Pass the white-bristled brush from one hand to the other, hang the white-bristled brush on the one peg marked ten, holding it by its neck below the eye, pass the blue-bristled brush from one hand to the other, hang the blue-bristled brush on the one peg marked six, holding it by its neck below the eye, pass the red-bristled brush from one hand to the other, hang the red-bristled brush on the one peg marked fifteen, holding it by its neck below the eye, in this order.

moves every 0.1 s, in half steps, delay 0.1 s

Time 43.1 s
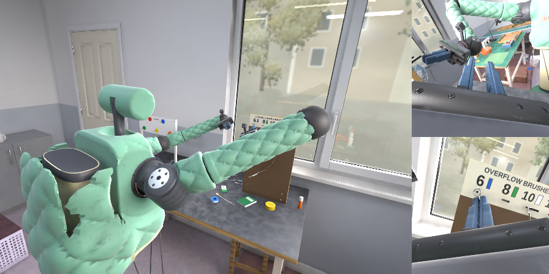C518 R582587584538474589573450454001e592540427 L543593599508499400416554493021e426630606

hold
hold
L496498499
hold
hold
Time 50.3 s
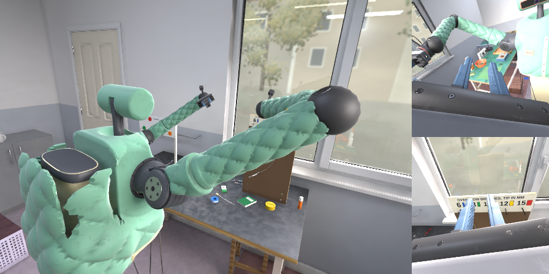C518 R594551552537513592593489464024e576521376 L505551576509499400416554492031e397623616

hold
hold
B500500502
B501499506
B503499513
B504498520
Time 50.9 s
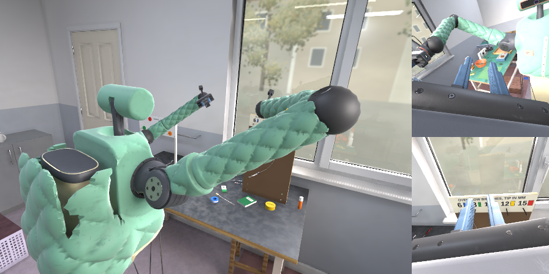C518 R593551554536512592593489465024e577521378 L504551576509499400416554492031e396623616

B505498527
B506497534
B508496541
B509496547
L497496497 B510496553
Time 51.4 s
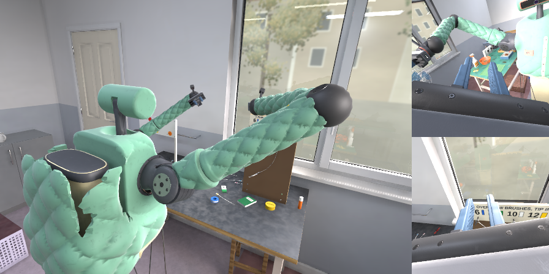C518 R582551574526513596596489475024e584520397 L491551587520499402418554483031e379623614

B511495560
B513494566
B513494569
B514494575
B515494578
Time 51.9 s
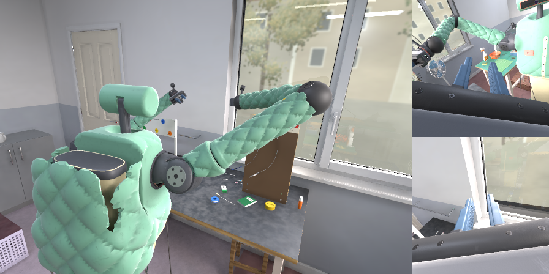C518 R553551611505513599599489496024e594520439 L461551604541499409423554465031e346622606

B516494581
B516494584
B516493584
B517493587
B517493587
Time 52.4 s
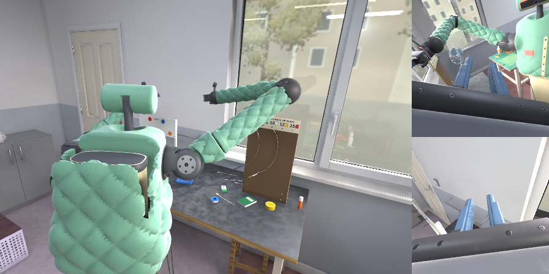C518 R502551650476513596596489526024e591520497 L416551616566499425437554444031e306623585

B517493588
B517493590
B516494586
B517493588
B516493585
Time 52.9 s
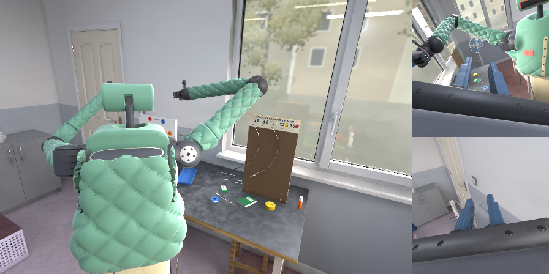C518 R438551673447513584583489554024e570520555 L367551614586499449457554427031e272622549

B515494580
B515494578
B514494573
B513494570
R499496496 B512495564
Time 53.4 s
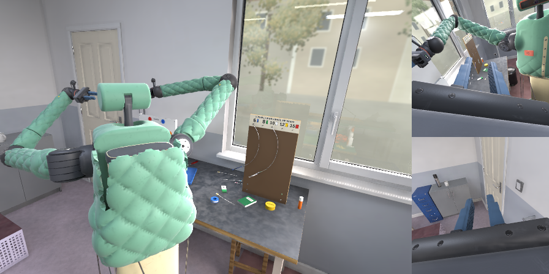C518 R375551675425513565564489576024e536521601 L324551598597499476480554418031e251622509

B511495559
B510496554
B509496547
B508496542
B507497535
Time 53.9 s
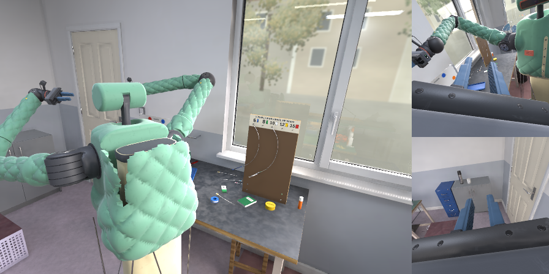C518 R331551665413513548547489588024e504521626 L297551579600499497498554416031e244622477

B505498528
B504498522
B503498514
hold
hold
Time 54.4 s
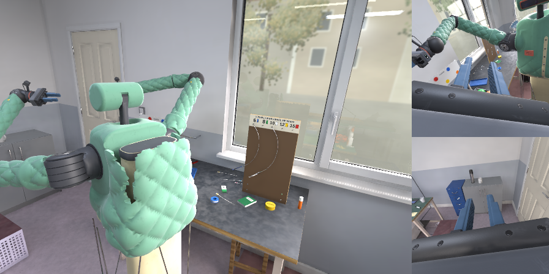C518 R311551657409513540538489592024e487521635 L286551569600499506506554416031e244622462

hold
hold
hold
hold
hold
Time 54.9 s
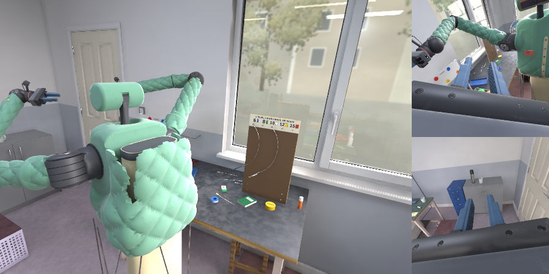C518 R311551657409512539538489592024e487521636 L286551569600499506506554416031e244622462

hold
hold
R521514507496504501497
R541534520491510502500
R558550534487516503500
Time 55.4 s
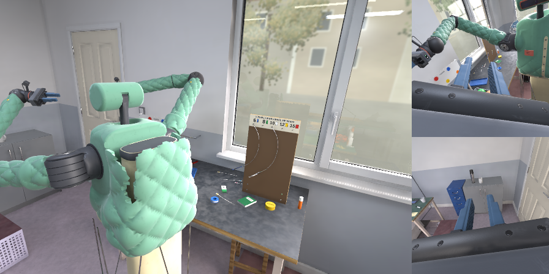C518 R312552658409513540539490592024e488522636 L286551569600499506506554416031e244622462

R567552540483522502500
R576556544479526503500e533548518
R580554547477528503500e535550516
R583554550475530502500e534548512
R585548552475530502500
